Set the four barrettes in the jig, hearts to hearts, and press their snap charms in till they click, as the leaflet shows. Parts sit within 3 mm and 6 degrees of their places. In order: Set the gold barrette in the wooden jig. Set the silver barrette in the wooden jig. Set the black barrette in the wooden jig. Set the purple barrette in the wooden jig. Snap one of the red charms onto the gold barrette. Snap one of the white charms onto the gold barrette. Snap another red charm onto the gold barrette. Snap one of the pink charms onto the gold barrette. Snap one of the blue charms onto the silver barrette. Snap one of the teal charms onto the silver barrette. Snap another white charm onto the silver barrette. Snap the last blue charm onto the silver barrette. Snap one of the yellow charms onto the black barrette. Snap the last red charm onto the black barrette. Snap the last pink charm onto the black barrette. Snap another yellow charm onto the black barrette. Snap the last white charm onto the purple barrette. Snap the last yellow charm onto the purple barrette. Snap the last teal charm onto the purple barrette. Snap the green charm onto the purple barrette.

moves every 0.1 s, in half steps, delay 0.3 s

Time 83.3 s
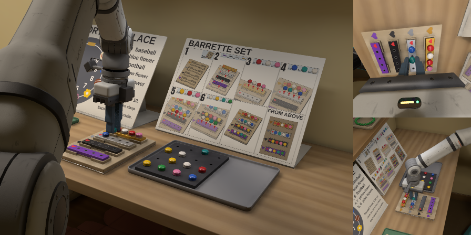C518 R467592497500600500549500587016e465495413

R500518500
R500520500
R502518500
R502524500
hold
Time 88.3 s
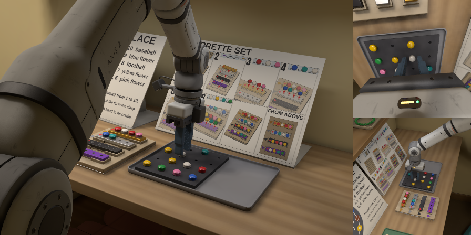C518 R512599485500600500549500587029e488493409

hold
R500498498500500500471
hold
hold
hold
hold
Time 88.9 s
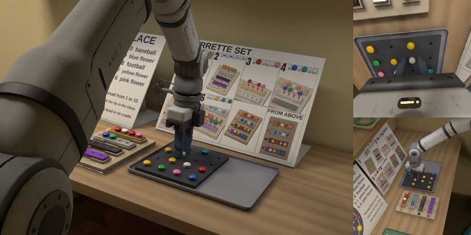C518 R513600485500600500549500587029e488494409

hold
R498498500
R498488500
R496476501
R479460505
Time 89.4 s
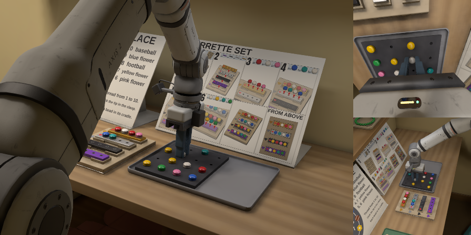C518 R512600485500600500549500587016e488494409

R456452512
R430456518
R413470522
R405482524
R403488524
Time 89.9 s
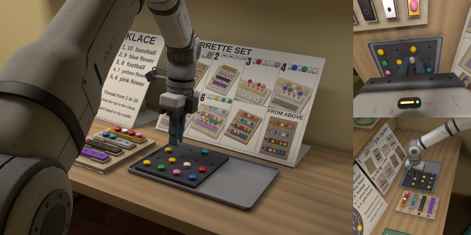C518 R501590487500600500549500587016e483489407

R408494521
R416500519
R434506515
R454510513
R475514506
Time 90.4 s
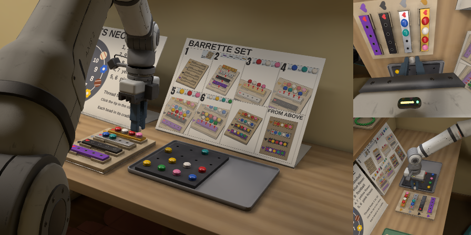C518 R479588493500600500549500587016e471489409

R488516503
R496514501
R500508500
hold
R500500500
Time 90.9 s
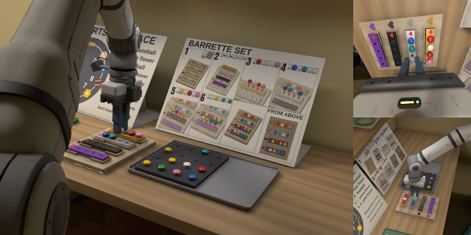C518 R472592494500600500549500587016e468492411

hold
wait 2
R500508500
R500516500
R500520500
R500518500
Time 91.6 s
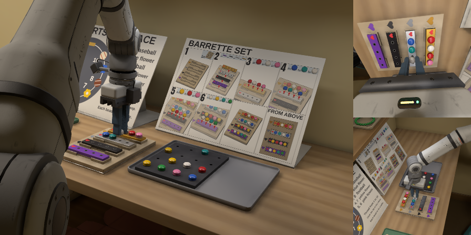C518 R472593494500600500549500587016e468492411

R500518500
R500518500
R500520498
R500526498
hold
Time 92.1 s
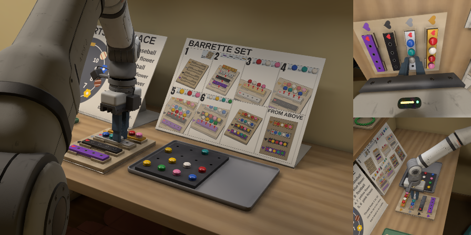C518 R472596495500600500549500587016e468494413

hold
R500512498
R500500498
R500498498
hold
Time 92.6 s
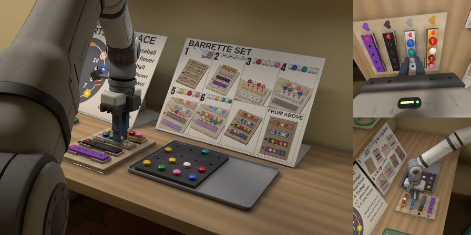C518 R472597495500600500549500587016e468494413

R500496500
hold
hold
hold
R500500500500500500513
R500502500
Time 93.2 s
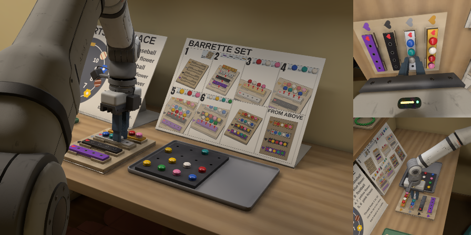C518 R472596495500600500549500587016e468494413

hold
R500498500
R500486498
R503472497
R517466484
R534470468
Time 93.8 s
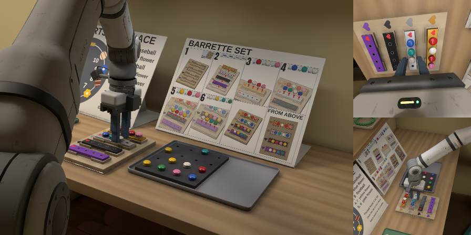C518 R472595495500600500549500587029e468494412

R550476452
R562484441
R572490436
R573494434
R573496432
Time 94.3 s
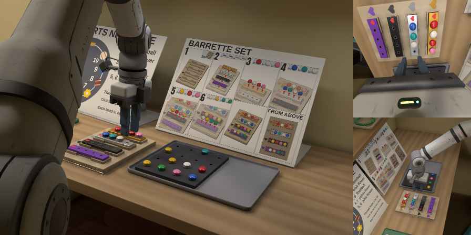C518 R484588483500600500549500587029e472484405

R571498433
R573502434
R571506435
R568512437
R561516443
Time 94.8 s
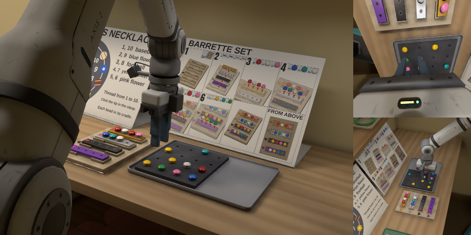C518 R502588468500600500549500587029e481476394

R547522456
R534524468
R518522481
R510518491
R503514497
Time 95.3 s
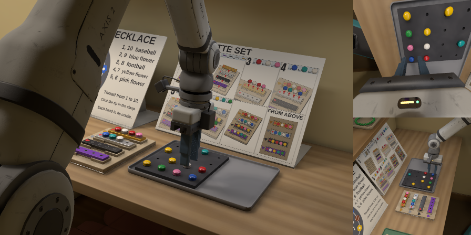C518 R517593454500600500549500587029e489474389

R500508498
R500504500
hold
R500500500
hold
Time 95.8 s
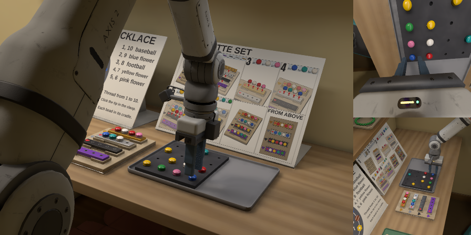C518 R518596453500600500549500587029e490475390

R500500500
R500512500
R500522500
R500520500
R500512500
R500506500
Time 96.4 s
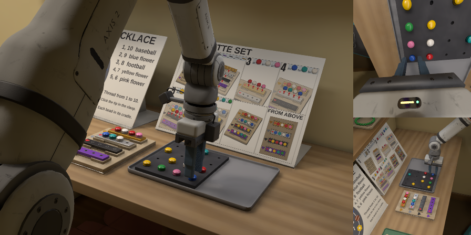C518 R518598453500600500549500587029e490476391

hold
hold
hold
R500500500500500500471
hold
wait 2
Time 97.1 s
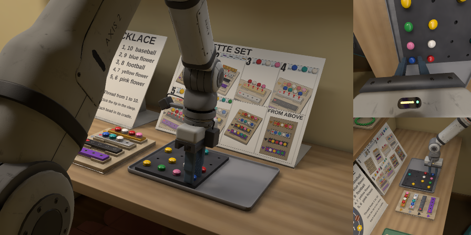C518 R518600453500600500549500587029e491477392

hold
hold
R500492500
R500482500
R492468508
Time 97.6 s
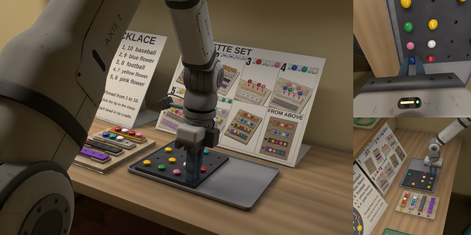C518 R518600453500600499549500587016e491477392

R473454525
R453452546
R436464560
R428478570
R423486575
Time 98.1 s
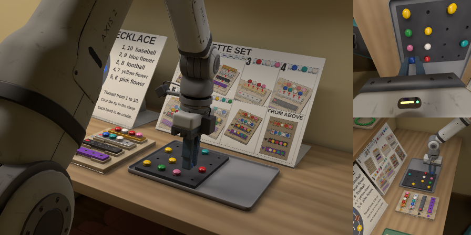C518 R513591458500600500549500587016e487474391

R423492575
R422498573
R424500571
R429500567
R441502557
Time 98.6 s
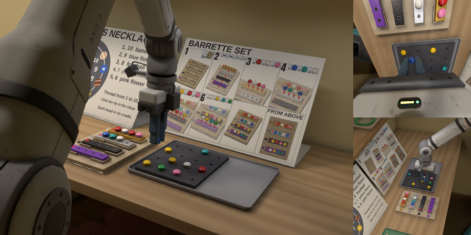C518 R492588477500600499549501587016e477480400

R456508543
R471512527
R485516514
R495516505
R500510502
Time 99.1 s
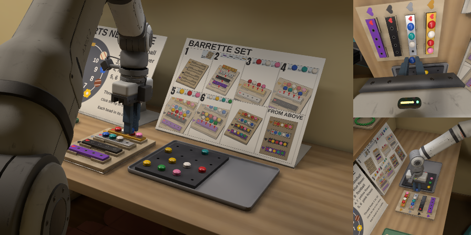C518 R478589491500600499549500587016e470489408

R500504500
R500502498
hold
hold
hold
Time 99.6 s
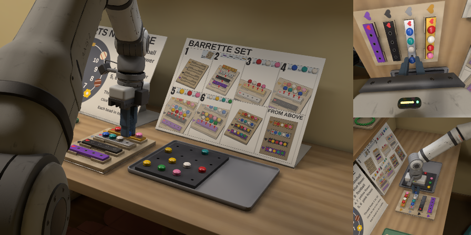C518 R477592491500600500549500587016e470490410

R500508500
R500516500
R500520498
R500518498
R500516500
R498518500
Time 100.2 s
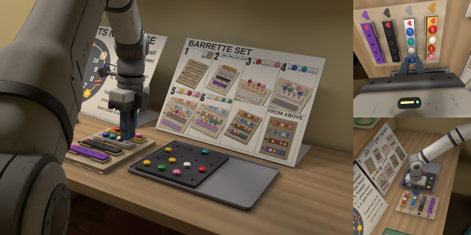C518 R477595491500600500549500587016e470491410

R500526500
R500532500
hold
hold
R498520500
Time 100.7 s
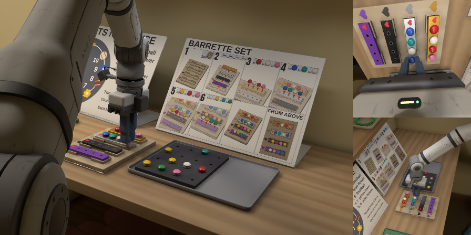C518 R477596491500600500549500587016e470492411

R498508500
R498506500
hold
hold
R500500500
R500494500
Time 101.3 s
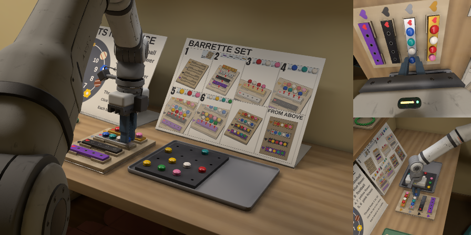C518 R477596491500600500549500587016e470492411

R498492502
R499492504
R499502504
R500510502
R500516500
R500520498
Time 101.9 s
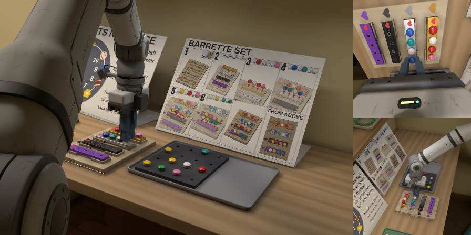C518 R477594492500600500549500587016e470492411

R500520498
R500526498
hold
R500522498
R500512498
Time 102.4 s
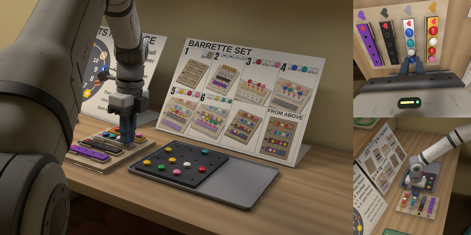C518 R477597492500600500549499587016e470492411

R500500498
R500498498
R500496500
hold
hold
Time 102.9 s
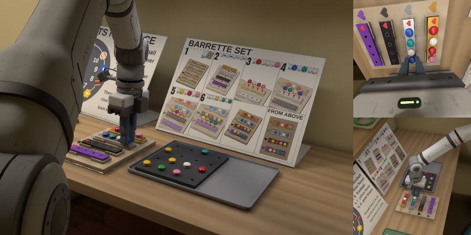C518 R477597492500600500549500587016e470492411

hold
R500500500500500500513
R500502500
hold
R500498498
R500486498
R502472498
